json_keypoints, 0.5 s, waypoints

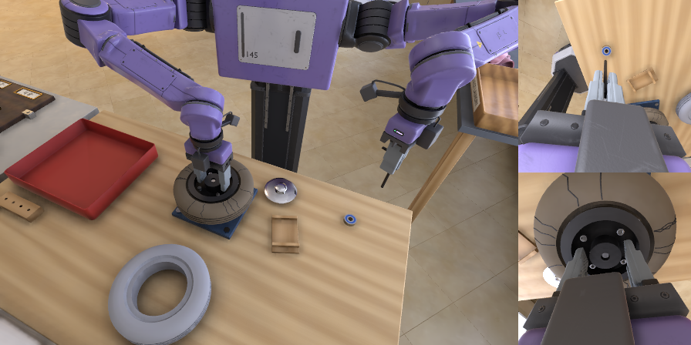R 457 -80 96, 0 0 -100, -20 -98 0, 56. L 441 300 227, 0 0 -100, 82 -57 0, 8. Base. Camera 898 123 637, -67 -13 -73, -22 98 2
{"right": {"points": [457.4, -80.3, 216.3, 464.8, -43.2, 96.3, 449.8, -117.2, 96.3]}, "left": {"points": [441.1, 299.6, 346.5, 452.4, 291.7, 226.5, 429.3, 307.7, 226.5]}, "base": [0.0, 0.0, 0.000]}

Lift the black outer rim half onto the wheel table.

{"right": {"points": [457.2, -80.4, 215.6, 462.3, -54.0, 95.6, 452.1, -106.5, 95.5]}, "left": {"points": [441.1, 299.2, 346.9, 449.1, 293.7, 226.9, 432.7, 305.1, 227.0]}, "base": [-0.1, 0.0, -0.001]}
